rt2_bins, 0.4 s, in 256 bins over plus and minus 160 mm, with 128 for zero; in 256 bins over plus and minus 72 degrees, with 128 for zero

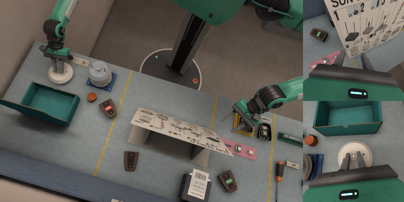R 650 -443 55, 55 27 -79, 43 -90 -1, 22. L 465 397 203, 54 -19 -82, -32 -95 1, 50. Base. Camera 849 134 1030, -32 -9 -94, -54 84 11

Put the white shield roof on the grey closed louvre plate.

0 118 139 170 128 128 125 255 128 128 128 128 128 128 138 128 128 128
